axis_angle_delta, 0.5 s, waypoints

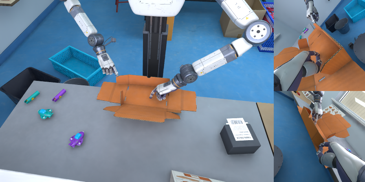R 236 -234 789, 10 8 -99, 76 64 13, 0, tips 32 78 95, 29 109 122, 5 40 64, -10 38 59, -22 38 54. L 382 80 772, 18 -3 -98, 1 100 -3, 0, tips 33 -78 95, 29 -110 121, 5 -40 64, -10 -38 58, -22 -38 54. Base. Camera 1093 57 1608, -67 -11 -74, -14 99 -1

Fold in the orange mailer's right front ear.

right position: 6.4 1.4 -0.1; rotation: -0.01 0.02 1.00 14.9; thumb: 0.0 0.0 0.0; index: 0.0 0.0 0.0; middle: 0.0 0.0 0.0; ring: 0.0 -0.1 0.0; little: 0.0 0.0 0.0
left position: 0.0 0.2 -0.6; rotation: 0.95 0.17 0.25 1.8; index: 0.1 0.1 0.0; middle: 0.0 0.0 0.1; ring: 0.0 0.0 0.0; little: 0.0 0.0 0.0
base: 0.0 0.1 0.0
